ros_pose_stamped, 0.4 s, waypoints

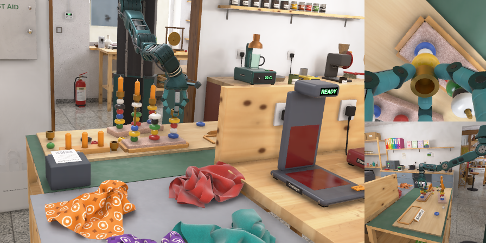R 549 301 153, 0 0 -100, 68 -74 0, 29, tips 0 -23 153, 19 11 153, -20 12 153. Base. Camera 2102 446 525, -96 -7 -26, -9 99 6
pose: {position: {x: 0.5486, y: 0.3014, z: 0.1531}, orientation: {x: 0.932, y: 0.362, z: 0.000, w: 0.000}}
gripper: {position: 0.0288}
thumb: {thumb_x: 0.0000, thumb_y: -0.0226, thumb_z: 0.1531}
index: {index_x: 0.0190, index_y: 0.0110, index_z: 0.1530}
middle: {middle_x: -0.0204, middle_y: 0.0118, middle_z: 0.1525}
base: {forward: 0.0000, left: 0.0000, turn_left: 0.000}

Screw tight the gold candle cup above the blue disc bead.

pose: {position: {x: 0.5479, y: 0.3009, z: 0.1530}, orientation: {x: 1.000, y: -0.022, z: -0.001, w: 0.001}}
gripper: {position: 0.0131}
thumb: {thumb_x: 0.0000, thumb_y: -0.0111, thumb_z: 0.1479}
index: {index_x: 0.0070, index_y: 0.0040, index_z: 0.1466}
middle: {middle_x: -0.0080, middle_y: 0.0046, middle_z: 0.1464}
